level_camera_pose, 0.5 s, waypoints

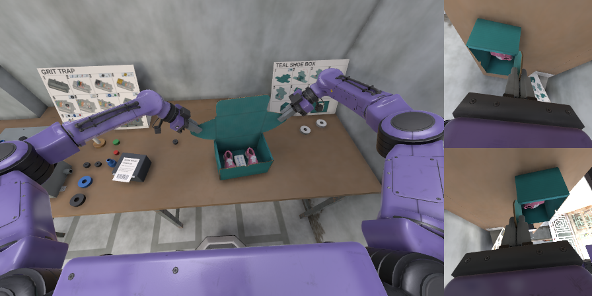R 259 525 513, -63 77 -11, 18 1 -98, 6. L -101 523 447, 63 76 13, -18 -2 98, 6. Base. Head -3 56. Camera 1537, 0 83 56, 100 0 0
R565631378437577489518501402006 L475631362563576513482498598006 B500500500 E500500

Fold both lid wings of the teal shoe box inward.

R565631378437577490518502402000 L475630361563576513482498598000
